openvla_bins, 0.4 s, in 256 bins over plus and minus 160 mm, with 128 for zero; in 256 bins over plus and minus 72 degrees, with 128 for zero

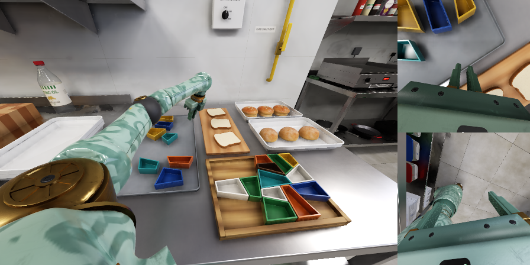R 398 283 -33, 0 83 56, 63 43 -64, 110. L -40 -85 759, -25 65 71, 65 -43 63, 15. Base. Head 50 34. Camera 1304, 0 -83 -56

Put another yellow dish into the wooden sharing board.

128 128 128 128 128 128 255 57 101 168 137 174 166 35 128 128 128 128 128
